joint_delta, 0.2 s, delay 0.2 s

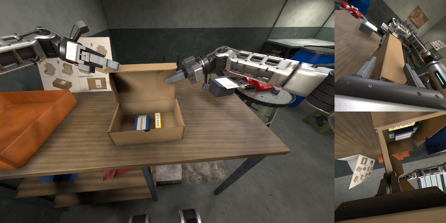R joints 90 40 -90 77 -24 58 -77, 527 -47 177, -3 94 -34, -100 -4 0, 7. L joints 100 46 -96 72 -13 74 -54, 507 118 239, -14 -94 -30, -90 -1 44, 76. Torso joints 295. Base. Head -5 42. Camera 123 -7 375, 74 -7 -67, -9 -100 0

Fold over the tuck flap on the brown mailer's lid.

R502501498501500497506497 L471475489445520545541477 B500500500 E500500
